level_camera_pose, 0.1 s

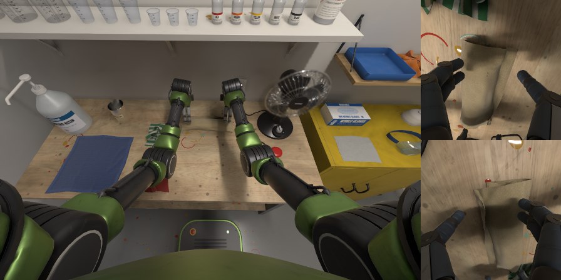R 97 712 616, -1 99 -11, -7 -11 -99, 87, tips 0 -53 146, 12 51 147, -12 51 147. L -129 709 612, 0 99 -11, -5 11 99, 86, tips 0 53 146, 12 -51 147, -12 -51 147. Base. Head 0 58. Camera 1677, 0 85 53, 100 0 0
R524678404499599489493489401087t500500500i500500500m500500500 L468677403500599489495511599086t500500500i500500500m500500500 B500500500 E500500

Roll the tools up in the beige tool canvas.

R523677401499600491493491401088t500499500i500501500m500501500 L469677401500600491498509600088t500501500i500499500m500499500
